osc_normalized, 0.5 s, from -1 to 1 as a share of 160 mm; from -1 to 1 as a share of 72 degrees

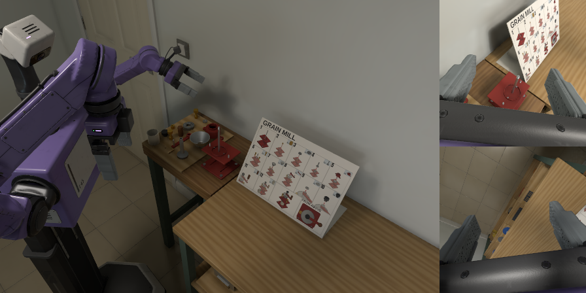R 354 -233 601, 0 0 -100, 0 100 0, 94. L 436 405 390, 87 -12 -48, -15 -99 -2, 94. Base. Camera 606 -742 1085, -6 75 -66, 100 7 -1

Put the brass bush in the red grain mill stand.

[0.000, 0.000, 0.000, 0.000, 0.000, 0.000, -1.00, -0.237, 0.470, -0.474, -0.021, 0.119, 0.244, -0.96, 0.000, 0.000, 0.000]
